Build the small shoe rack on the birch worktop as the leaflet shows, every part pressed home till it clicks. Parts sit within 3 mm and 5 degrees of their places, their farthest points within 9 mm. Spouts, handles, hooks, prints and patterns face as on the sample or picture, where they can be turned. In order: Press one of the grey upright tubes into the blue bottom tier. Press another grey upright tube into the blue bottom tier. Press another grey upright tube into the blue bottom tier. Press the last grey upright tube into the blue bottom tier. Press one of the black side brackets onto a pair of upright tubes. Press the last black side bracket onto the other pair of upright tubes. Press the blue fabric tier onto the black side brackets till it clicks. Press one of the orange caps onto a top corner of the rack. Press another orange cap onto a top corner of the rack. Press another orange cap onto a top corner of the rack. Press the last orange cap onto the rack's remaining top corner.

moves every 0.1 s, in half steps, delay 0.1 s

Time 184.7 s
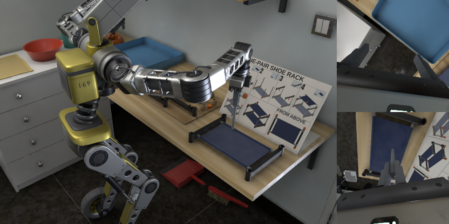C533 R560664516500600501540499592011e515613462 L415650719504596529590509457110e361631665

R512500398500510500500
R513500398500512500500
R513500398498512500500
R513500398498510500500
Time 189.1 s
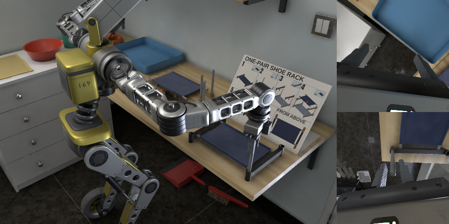C533 R566676464501600500557500582030e497629443 L415650719504596529590510457110e361631665

R500432510
R497434540498496498500
R494444572498492496500
R492458592498490494500
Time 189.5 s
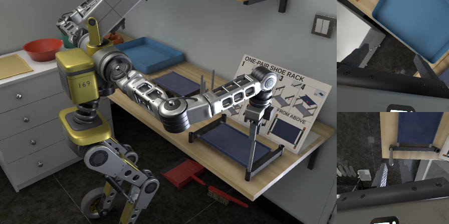C533 R566663468502600500556499583030e499627445 L415650719504595529590510457110e361631665

R490470600500490492500
R489480604500490494500
R489486606500490494503e529470529
R489492606498490494500e531466533
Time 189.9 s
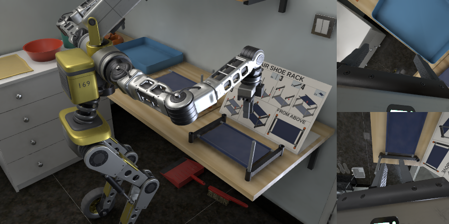C533 R564655489507600499549497587030e505622449 L415650719504596529590510457110e361631665

R489494606498490492500e533464539
R489500606500490494500
R489500606500490494504
R489504606498490494500
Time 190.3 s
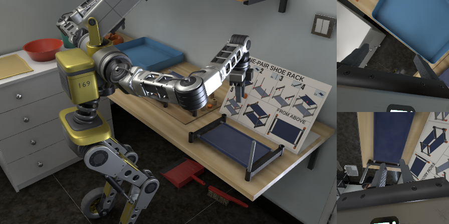C533 R561654513512599498542496591033e512615458 L415651719504596529590510457110e361631665

R489506606498490492503
R489508606498490492500
R489510606498490494500e532472577
R489510606498490494500e528474581
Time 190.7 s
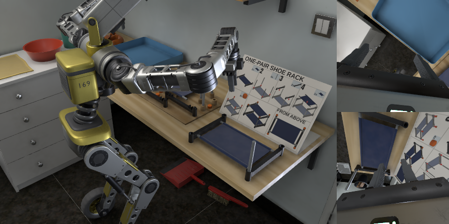C533 R559655536518598497535496594040e520609472 L415650719504596529590510457110e361631665

R489512604498490494505e524480585
R491514606498490492500
R491514606498490492500
R489512604498490494500
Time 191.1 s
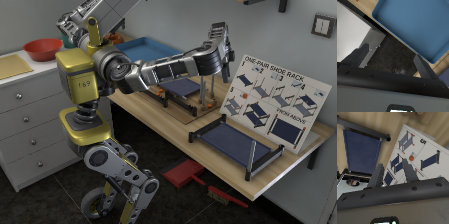C533 R557658560523597497528497596045e526604492 L415650719504596529590510457110e361631665

R489514604498490494500
R489514606498490492500
R489516606498490492500
R490516602498490494500
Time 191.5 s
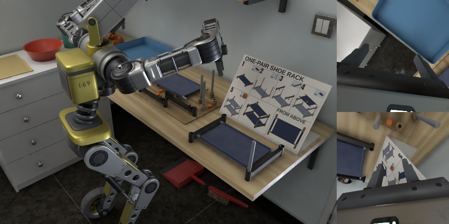C533 R554661583528596497520498598045e527604514 L415650719504596529590510457110e361631665

R492514596496490494500
R492510578498492494500
R495510558498494496500
R497510538500496496500
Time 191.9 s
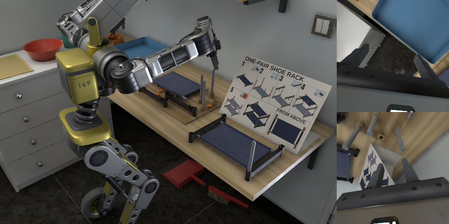C533 R552664604532595496514499599045e523607535 L415651720504596529590510457110e361631665

R497510526500496496500
R500506514500498498500
hold
hold
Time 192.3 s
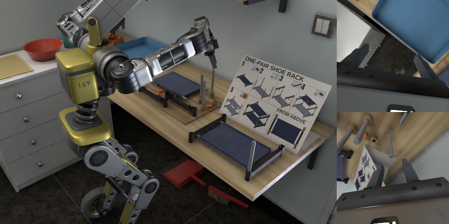C533 R552666610534594496511500599045e520609541 L415650719504596529590510457110e361631665

hold
R500518500
R500536500
R500552498e504518502
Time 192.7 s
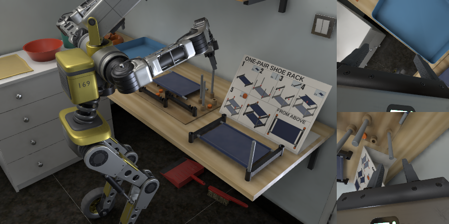C533 R552668610534594496511500599045e520610541 L415650719504596529590509457110e361631665

R500556500e502518504
R498546500
R498532500
R500516500
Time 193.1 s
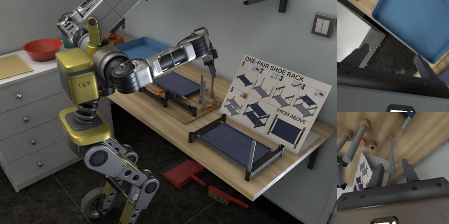C533 R551679610534594496511500599045e521614542 L415651719504596529590510457110e361631665

hold
hold
R500500500500500500460
R500500500500500500460
R500500500500500500467
